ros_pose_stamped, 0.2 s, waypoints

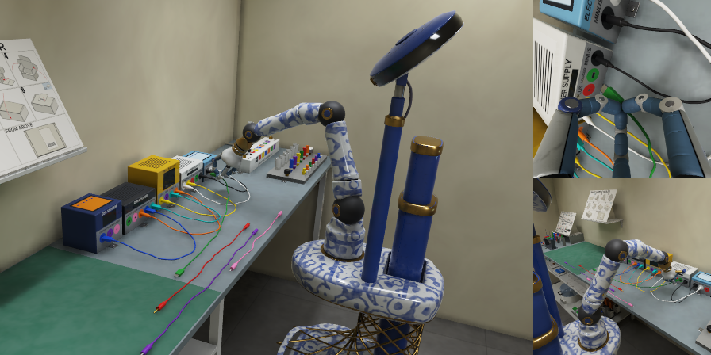R 619 -118 870, 56 -4 -83, -82 14 -56, 3, tips 0 -10 131, 9 4 133, -8 3 133. Base. Camera -186 1694 1573, 30 -90 -33, -94 -34 8
pose: {position: {x: 0.6193, y: -0.1179, z: 0.8698}, orientation: {x: -0.621, y: 0.727, z: -0.206, w: 0.206}}
gripper: {position: 0.0032}
thumb: {thumb_x: 0.0000, thumb_y: -0.0103, thumb_z: 0.1306}
index: {index_x: 0.0089, index_y: 0.0037, index_z: 0.1325}
middle: {middle_x: -0.0084, middle_y: 0.0029, middle_z: 0.1328}
base: {forward: 0.0000, left: 0.0000, turn_left: 0.000}

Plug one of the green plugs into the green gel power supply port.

pose: {position: {x: 0.6501, y: -0.1197, z: 0.8580}, orientation: {x: -0.664, y: 0.674, z: -0.227, w: 0.229}}
gripper: {position: 0.0000}
thumb: {thumb_x: 0.0000, thumb_y: -0.0106, thumb_z: 0.1307}
index: {index_x: 0.0043, index_y: 0.0029, index_z: 0.1299}
middle: {middle_x: -0.0039, middle_y: 0.0021, middle_z: 0.1304}
